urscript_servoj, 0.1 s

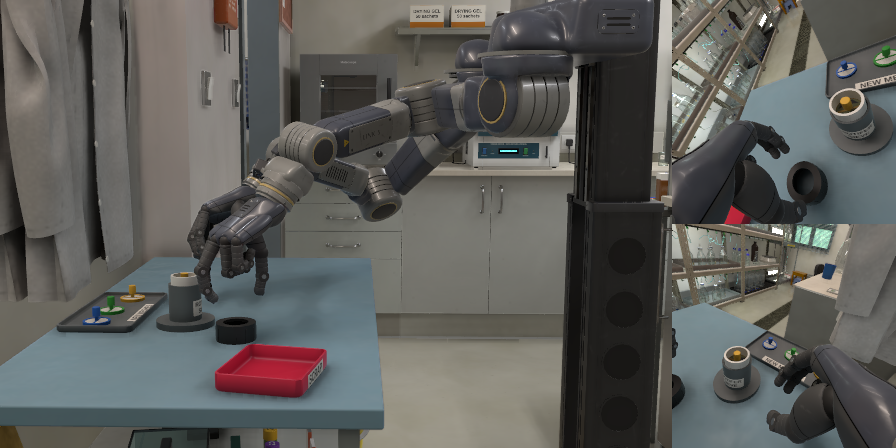R joints 31 52 -74 94 40 -55 51, 549 17 91, 3 48 -88, 97 19 13, 28, tips 15 25 125, 24 69 126, 7 68 126, -10 40 66, -22 39 59. L joints -64 87 103 109 -72 -42 -18, 493 202 75, 0 0 -100, -84 -54 0, 61, tips 15 -9 125, 23 -84 126, 6 -86 126, -10 -40 66, -21 -40 59. Torso joints 579. Base. Camera 321 1344 331, 2 -99 -14, -100 -2 0
servoj([0.5488, 0.9063, -1.2834, 1.6442, 0.6898, -0.9643, 0.8845]) # right
rq_move(179) # right
set_thumb([0.015, 0.025, 0.125]) # right
set_index([0.024, 0.069, 0.126]) # right
set_middle([0.007, 0.068, 0.126]) # right
set_ring([-0.010, 0.040, 0.066]) # right
set_little([-0.022, 0.039, 0.059]) # right
servoj([-1.1226, 1.5263, 1.8005, 1.8940, -1.2551, -0.7385, -0.3216]) # left
rq_move(94) # left
set_thumb([0.015, -0.009, 0.125]) # left
set_index([0.023, -0.084, 0.126]) # left
set_middle([0.006, -0.086, 0.126]) # left
set_ring([-0.010, -0.040, 0.066]) # left
set_little([-0.021, -0.040, 0.059]) # left
set_torso([0.579])
set_base([0.000, 0.000, 0.0000])

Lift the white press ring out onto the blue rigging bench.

servoj([0.5359, 0.9897, -1.2897, 1.6377, 0.7679, -1.0260, 0.7937]) # right
rq_move(199) # right
set_thumb([0.015, 0.029, 0.124]) # right
set_index([0.023, 0.064, 0.125]) # right
set_middle([0.007, 0.064, 0.125]) # right
set_ring([-0.010, 0.040, 0.065]) # right
set_little([-0.021, 0.039, 0.059]) # right
servoj([-1.1061, 1.5625, 1.7513, 1.9196, -1.2042, -0.8063, -0.4948]) # left
rq_move(109) # left
set_thumb([0.015, -0.012, 0.125]) # left
set_index([0.023, -0.081, 0.126]) # left
set_middle([0.006, -0.081, 0.126]) # left
